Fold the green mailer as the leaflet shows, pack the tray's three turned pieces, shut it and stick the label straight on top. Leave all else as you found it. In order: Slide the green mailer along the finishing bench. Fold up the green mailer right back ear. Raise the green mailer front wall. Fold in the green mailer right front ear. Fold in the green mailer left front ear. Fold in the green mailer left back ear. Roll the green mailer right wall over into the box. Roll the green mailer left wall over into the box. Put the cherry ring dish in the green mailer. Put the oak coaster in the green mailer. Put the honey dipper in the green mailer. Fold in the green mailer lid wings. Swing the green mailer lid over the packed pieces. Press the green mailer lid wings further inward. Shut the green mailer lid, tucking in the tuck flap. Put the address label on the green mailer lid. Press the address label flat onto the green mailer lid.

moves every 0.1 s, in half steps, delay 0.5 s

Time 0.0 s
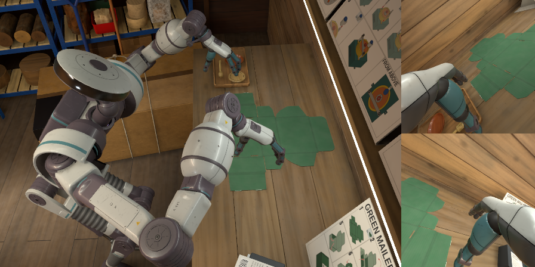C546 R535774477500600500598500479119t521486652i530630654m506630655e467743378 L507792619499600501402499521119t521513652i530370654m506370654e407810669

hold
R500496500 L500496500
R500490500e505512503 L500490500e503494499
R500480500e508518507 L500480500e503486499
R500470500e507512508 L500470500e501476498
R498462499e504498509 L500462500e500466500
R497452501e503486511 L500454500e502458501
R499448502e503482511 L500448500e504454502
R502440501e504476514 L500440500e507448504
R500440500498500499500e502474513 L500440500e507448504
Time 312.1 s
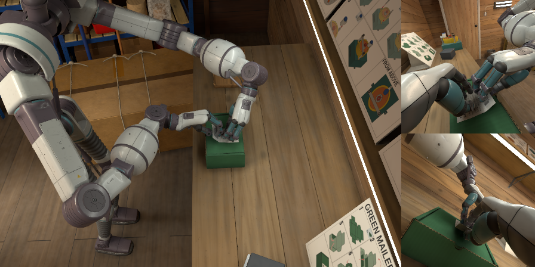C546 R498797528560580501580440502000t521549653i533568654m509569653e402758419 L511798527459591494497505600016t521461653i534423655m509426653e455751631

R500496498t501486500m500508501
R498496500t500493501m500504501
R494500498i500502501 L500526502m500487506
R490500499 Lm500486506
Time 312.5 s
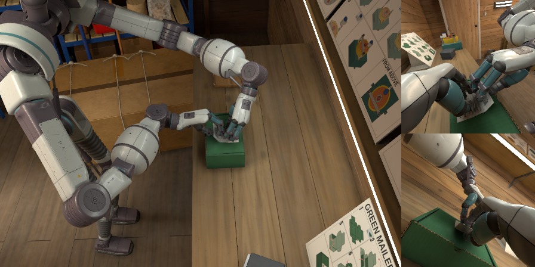C546 R499796528560580501580440502005t521546653i533571654m509572653e403758419 L511798527459591494497505600017t521461653i534423655m509425653e455751631

R484500497
R480498497t500499500 Lm500486507
R476496498t500501500e493496490 L500524502m500485507
R479494493500500498500t500502500
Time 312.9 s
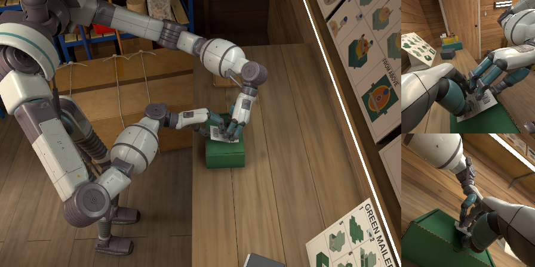C546 R497795528560580501580440502027t522534653i534580654m509581654e402758419 L511798527459591494497505600017t521461653i534423655m509425654e455751631

R488490467501500490500
R497486436501500482500
R506484411502500474500
R511486409502500472500 Lm500486505
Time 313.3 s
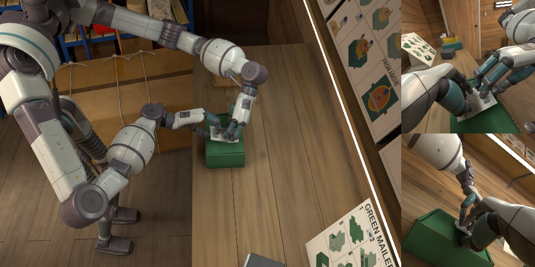C546 R492795528560580501580440502027t522533654i533581655m509581655e400758417 L511798528459591494497505600017t521461653i534423655m509424654e455751631

R529496436501500480500
R546508467 Lm500485505
R541522491
R522534496e509506507 L500526500
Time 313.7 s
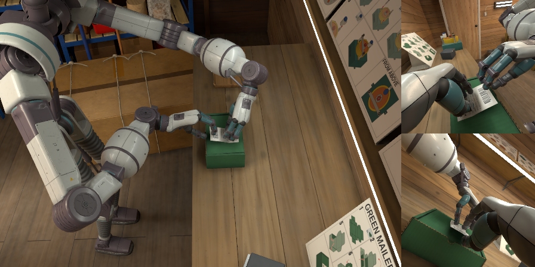C546 R491791518568573502573432502025t522535654i533581655m509581655e392753409 L511798528459591494497505600018t521461653i534423655m509423655e455751632

R506528500
R504512498
hold
Lm499485506
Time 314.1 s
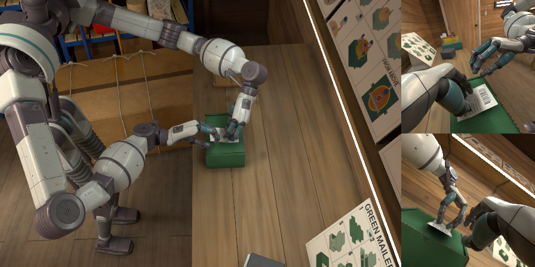C546 R498791509575567502567425502025t522535654i533581655m509581655e389751406 L511798528459591495497505600018t521461653i534423655m509423654e455751632

hold
hold
hold
R506506496
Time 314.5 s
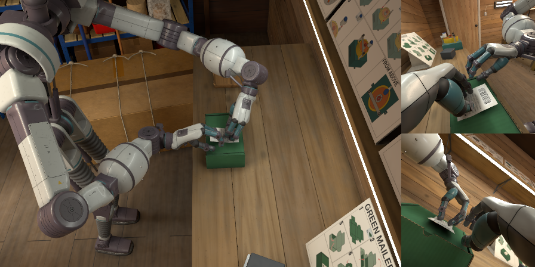C546 R498795509575567502567425502025t522535654i533581655m509581655e389752407 L511798528459591495497505600018t521461653i534423655m509423654e455751631

hold
R506506498
Lm499485507
hold
R504504498
hold
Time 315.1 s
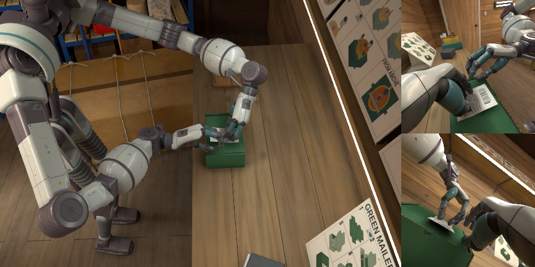C546 R498795509575567502567425502025t522535654i533581655m509581655e389752407 L511798528459591495497505600018t521461653i534423655m509423654e455751631

Lm500485506
hold
Lm500484506
hold
R504508498
R506514498
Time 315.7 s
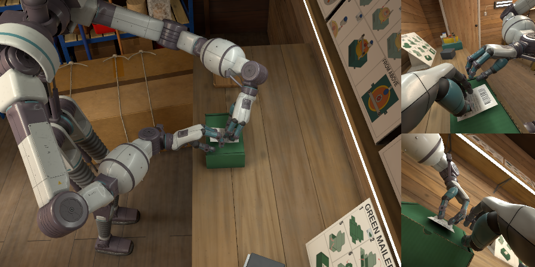C546 R498795509575567502567425502025t522535654i533581655m509581655e389752407 L511798528459591495497505600018t521461653i534423655m509423655e455751631

R504520498t499499500
R506520498t499497500
R506520500
Rt499492502
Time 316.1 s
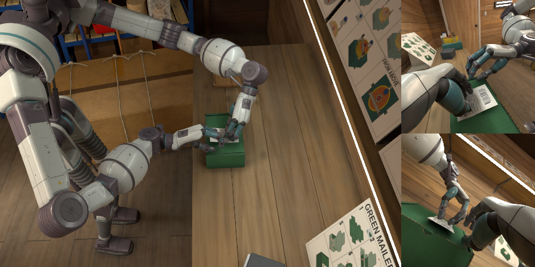C546 R498795509575567502567425502024t522536653i533581655m509581655e389752407 L511798528459591495497505600018t521461653i534423655m509423655e455751631

R508514497t499489502
Rt500487503 Lm500484506
Rt500485503
Rt499483503
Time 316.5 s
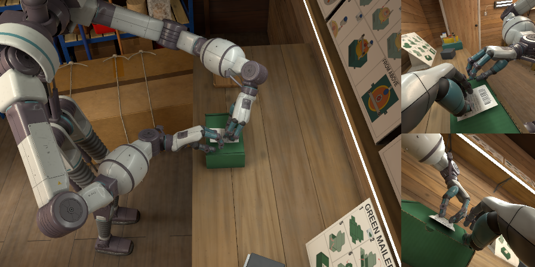C546 R498797509575567502567425501018t522543651i533581655m509581655e389752407 L511798528459591495497505600018t521461653i534423655m509423655e455751631

Rt499482504
R508516497t499481504 L500520500
R506520498t499480504 L502504500
R508522497t500478504 L492500503
Rt499476504 L472506506m501487504
Rt499474504 L455512511m501496501
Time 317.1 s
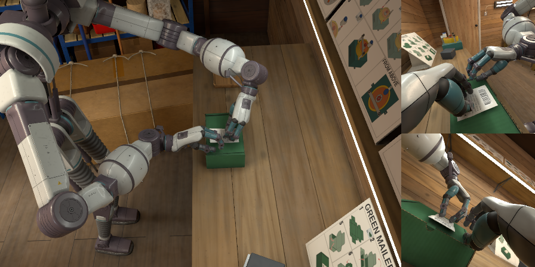C546 R498797509575567502567425501018t522542651i533581655m509581655e389752407 L511798528459591494497505600018t521461653i534423655m509423655e455751631

Rt499472504 L445512514m501501500
Rt498471504 L445512516m500505499
R506522500t498470504 L449510520m499507498
Rt499469504 L466510527m499508498
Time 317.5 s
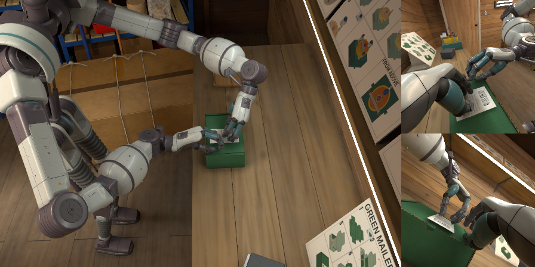C546 R498797509575567502567425501017t522543651i533581655m509581655e388753407 L508797529459591495497504600024t521461653i534423655m509410659e454751634

Rt499468503 L494510532m499508498
Rt499467503 L526510532m500507498
R506524500t499466503 L547512519m500506498
Rt499465503 L559512506m500504498
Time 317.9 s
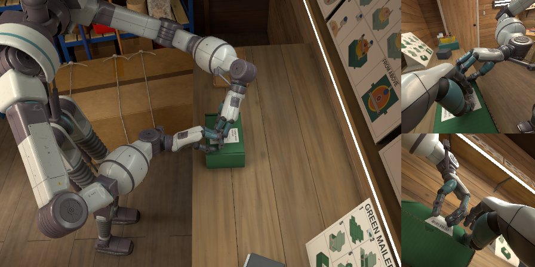C546 R498797509575566502566425501019t522542652i533581655m509581655e389752407 L498798532459591495497504600023t521461653i534423655m510414658e449755643

Rt499464502 L562512500
Rt499464502 L564512499m499500500
R504526498t499463502 L562514498m499499501
R504524498 L553514488m499497502
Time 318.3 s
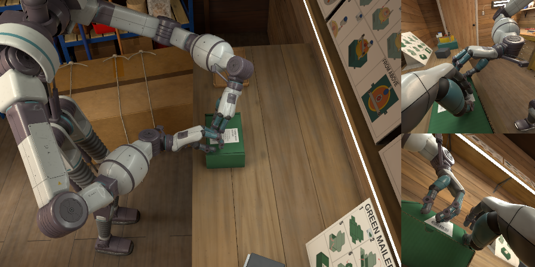C546 R498797509575566502566425501020t522540652i533581655m509581655e389753407 L500798537458591495497504600018t521461653i534423655m509423655e448755645

Rt499463502 L538514469
L515514457m500494503
Rt499462501 L493514454m500491504
R504522498 L471512466m500488506
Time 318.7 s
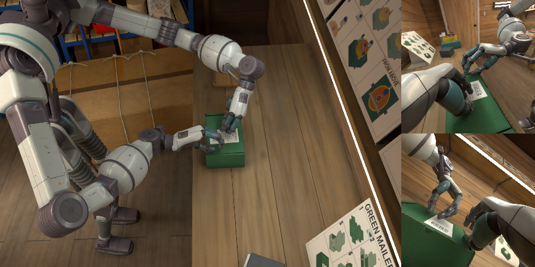C546 R498796509575566502566425501021t522539652i533581655m509581655e389753407 L511798537457590495497504600016t522461653i534423655m509427652e453752637

L453512481t501495499m501488506
L453514493t502491499m501489506
R502522498 L470514494t505489498m501490505
Lt504492499m501491504
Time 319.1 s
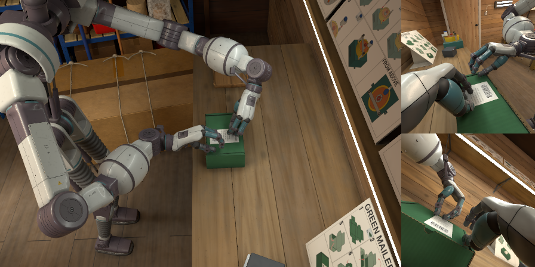C546 R498796509575566502566425501022t521538652i533581655m509581655e389752407 L515798531458591496497503600019t521466654i534423655m508429651e455750630

R502520498t499464502 Lt501499500
L498514498t500502500
Rt499465502 Lm501490505
R500514500 L498504498m501489505
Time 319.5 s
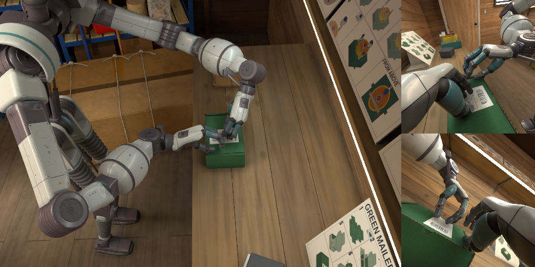C546 R499796509575566502566425501024t522536652i533581655m509581655e389752407 L508798529459591496497503600015t521460653i534423655m509424654e453753634

R498506498t499467502 L500492498t500502501i500498500m500488505
R498498498 L502468500t500506501i500495500m500484504
R498494498t499467500i500503500m500503500 L502444502t500502500i500498500m500492501
R496474498t498468498i500506500m500506500 L498436522502494498500t500504500i500497500m500501498
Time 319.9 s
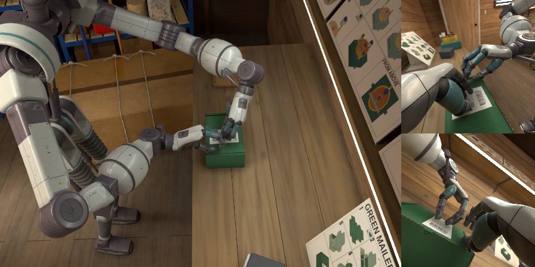C546 R499795509575566502566425501025t522535653i533581655m509581655e389752407 L508798529459591495497504600016t522460653i534423655m509424654e452754634

R495454492t498476498i500502500m500502500 L490452549502488496500t500505500i500495500m500503497e485484567
R494446466499492510500t498483498i500504500m500504500 L486470581499480492500t500509500i500491500m500499497e464492605
R494446438499482518500t500506500i500506500m500506500 L483478601499474490500t500511500i500489500m500494498
R490454413500474524500t501518500i500508500m500508500 L480486614499470490500
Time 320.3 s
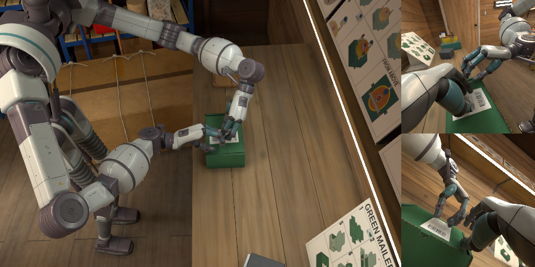C546 R499793509575566502566425501036t522524655i533581655m509582655e389751406 L508792530458591496497503600029t521464653i534420655m509410658e454752635

R487460403502472526500t501520500 L476488610501470490500
R490470419502478522500t500513500 L480490588499476492500
R494480444501486516500t500506500 L487494565500484496500
R498492466501490512500t500503500 L492500551500488498500
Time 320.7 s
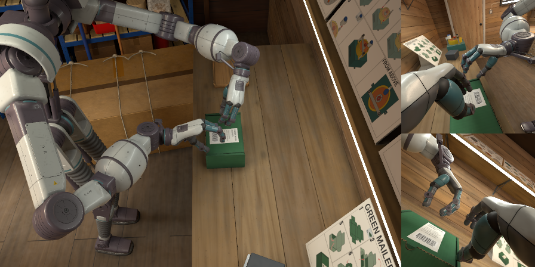C546 R498782501569572507572431507064t521505653i533589655m509589655e386740399 L506783546466594491482503598045t521474653i534409655m509409654e448749653

R500492470501492510500e485450485 L493498549502488496500
R498494474501492508500e493448488 L490494557502486494500
R497496484e497466492 L484490579499480492500
L481490594499476492500
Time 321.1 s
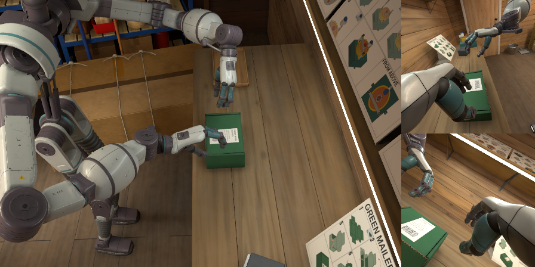C546 R495776488559580515578439516051t521521653i533593655m509593655e374719388 L503780561473595486468505595050t521477653i534407655m509407654e435748674

L484490585499478492500e433468577
L488490559500484494500
L496500528
hold
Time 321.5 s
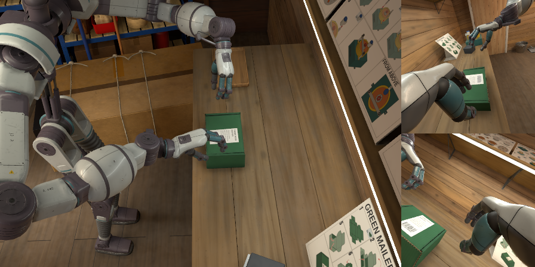C546 R495775483554582518580443520050t521523653i533593655m509593655e372710385 L501778576481597484456506590050t521477653i534407655m509407654e426745685

L502504498
hold
hold
hold
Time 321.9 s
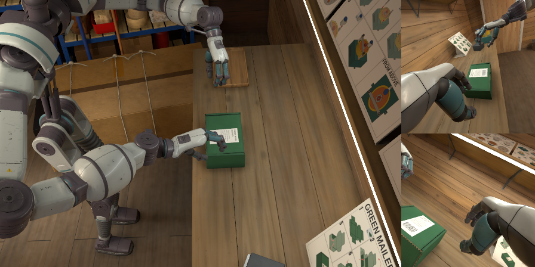C546 R495774483554582518580443520050t521523653i533593655m509593655e372710385 L499776586486597482448508585050t521477653i534407655m509407654e415740697

R498502502
R496502502 L500504500
R496502502 L498506500
hold
